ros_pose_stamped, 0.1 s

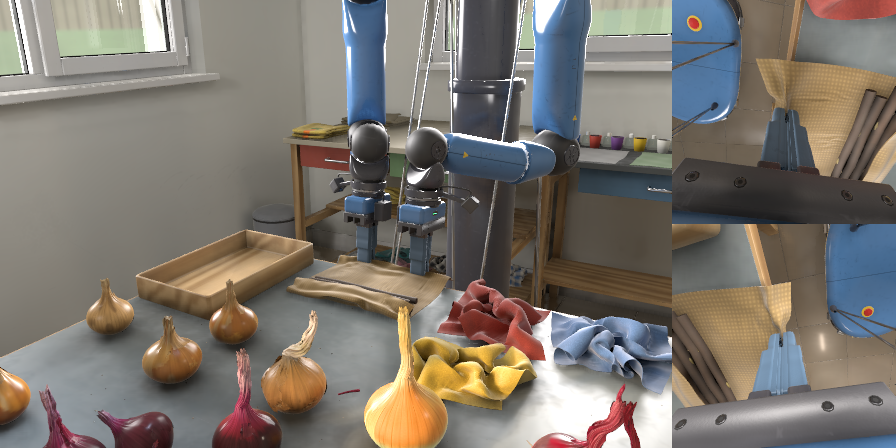R 361 -31 27, 10 1 -99, -99 -1 -10, 2. L 362 90 28, 10 0 -99, 99 2 10, 2. Base. Camera 1262 589 452, -75 -58 -31, -60 80 -3
right_pose: {position: {x: 0.3614, y: -0.0315, z: 0.0274}, orientation: {x: -0.711, y: 0.702, z: -0.032, w: 0.038}}
right_gripper: {position: 0.0022}
left_pose: {position: {x: 0.3623, y: 0.0898, z: 0.0283}, orientation: {x: 0.699, y: 0.713, z: 0.038, w: 0.035}}
left_gripper: {position: 0.0020}
base: {forward: 0.0000, left: 0.0000, turn_left: 0.000}

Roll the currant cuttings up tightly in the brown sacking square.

right_pose: {position: {x: 0.3543, y: -0.0309, z: 0.0282}, orientation: {x: -0.710, y: 0.701, z: -0.040, w: 0.040}}
right_gripper: {position: 0.0030}
left_pose: {position: {x: 0.3551, y: 0.0903, z: 0.0290}, orientation: {x: 0.699, y: 0.713, z: 0.041, w: 0.044}}
left_gripper: {position: 0.0029}
